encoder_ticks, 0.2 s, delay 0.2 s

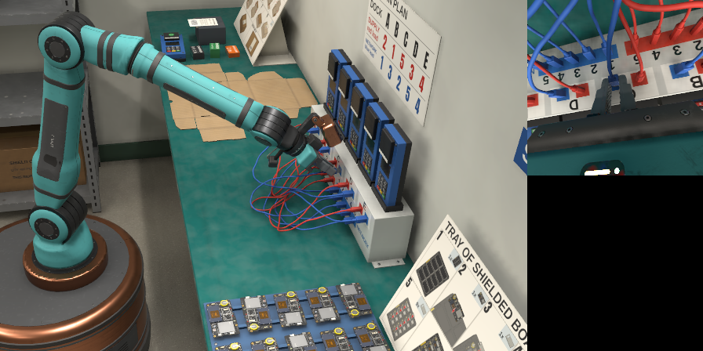R joints 26 7 105 42 29 -56, 813 -278 113, 75 1 -66, 0 100 0, 14. Base. Camera 305 -1656 1098, 19 80 -57, 98 -21 3
2339,2129,3237,2530,2381,1410,14,0,0,2048

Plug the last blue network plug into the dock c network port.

2332,2145,3219,2517,2377,1427,0,0,0,2048
